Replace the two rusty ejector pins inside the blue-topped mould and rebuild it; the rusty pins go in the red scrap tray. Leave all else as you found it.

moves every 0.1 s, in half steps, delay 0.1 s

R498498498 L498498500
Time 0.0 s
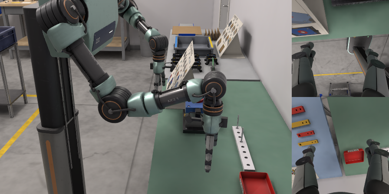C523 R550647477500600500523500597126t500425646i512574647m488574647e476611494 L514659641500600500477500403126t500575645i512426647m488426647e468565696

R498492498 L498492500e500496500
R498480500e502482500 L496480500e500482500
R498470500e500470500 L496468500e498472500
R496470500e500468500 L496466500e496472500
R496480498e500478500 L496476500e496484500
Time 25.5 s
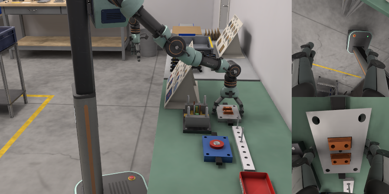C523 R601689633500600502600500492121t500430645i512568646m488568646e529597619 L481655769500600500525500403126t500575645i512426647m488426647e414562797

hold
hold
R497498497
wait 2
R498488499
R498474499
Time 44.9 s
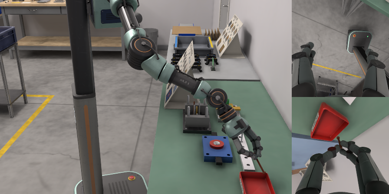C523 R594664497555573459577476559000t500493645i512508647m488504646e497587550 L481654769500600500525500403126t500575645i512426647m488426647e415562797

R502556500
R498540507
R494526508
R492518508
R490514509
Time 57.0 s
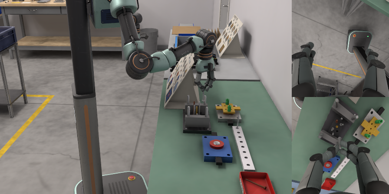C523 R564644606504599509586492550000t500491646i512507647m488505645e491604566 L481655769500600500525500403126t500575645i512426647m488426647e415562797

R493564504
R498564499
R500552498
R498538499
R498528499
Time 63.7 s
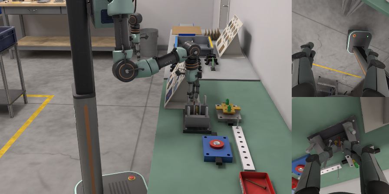C523 R554661620508600504541493591015t500483646i512515647m488515646e476617592 L481655769500600500525500403126t500575645i512426647m488426647e415562797

hold
R498504499
R498512499
R498520500500500502500
R500522500
R500520498
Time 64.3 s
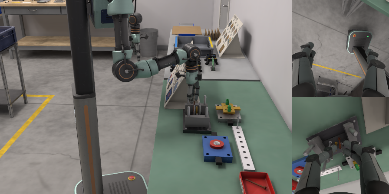C523 R554664620507600504541493591015t500483646i512515647m488515646e475617593 L481655769500600500525500403126t500575645i512426647m488426647e415562797

R498518499
R498514499
R498510499
hold
hold
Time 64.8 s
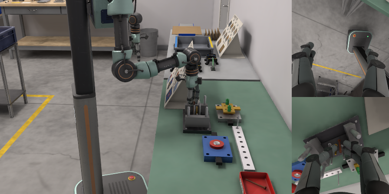C523 R554669620507600504541493591015t500483646i512515647m488515646e475617594 L481655769500600500525500403126t500575645i512426647m488426647e415562797

R500500498
hold
Rt500505500i500496500m500496500
Rt500506500i500495500
Rt500506500i500495500m500496500
Rt500506500i500495500m500495500
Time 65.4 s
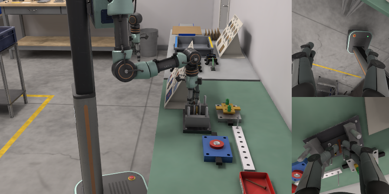C523 R555669620507600504541493591007t500488646i512512647m488512646e475617594 L481655769500600500525500403126t500575645i512426647m488426647e415562797

Rt500506500i500495500
Ri500495500m500495500
Rt500502499i500499499m500499499
Rt500503498i500499499m500497499
hold
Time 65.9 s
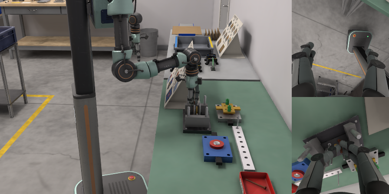C523 R555669620507600504541493591000t500493646i512506646m488510647e475617594 L481655769500600500525500403126t500575645i512426647m488426647e415562797

R498496499t500504499i500498500m500496499
R498492499
Rt500503499
Rm500495498
hold
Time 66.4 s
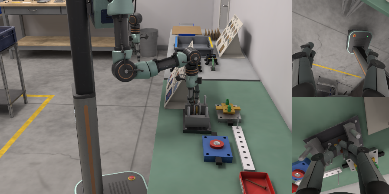C523 R554668620507600504541493591000t500494646i512505646m488509647e475617594 L481655769500600500525500403126t500575645i512426647m488426647e415562797

hold
R500492498
R500482498
R498466499
R498454499
R497446497501500498500
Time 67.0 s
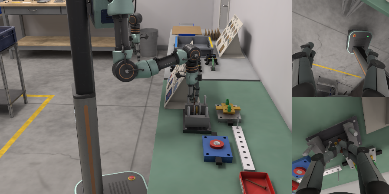C523 R554663620507600504541493591000t500494646i512505646m488509647e475617593 L481655769500600500525500403126t500575645i512426647m488426647e415562797

R497440495503500497500
R497438495503500497500
R497438495505500497500
R497454497
R497472497504500499500
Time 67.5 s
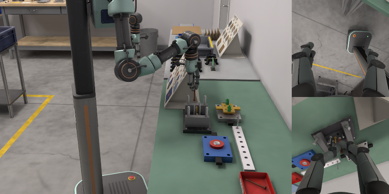C523 R554647619510599507541489591000t500494646i512505646m488509647e479615586 L481655769500600500525500403126t500575645i512426647m488426647e415562797

R498486499502500500500
hold
hold
hold
R501496489
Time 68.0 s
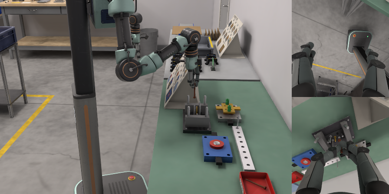C523 R554645620510599508541488591000t500494646i512505646m488509647e480614583 L481655769500600500525500403126t500575645i512426647m488426647e415562797

R506490476498502499500
R514484457494502500500
R524482438491502498500
R531488420491504496500
R535498409489504497500
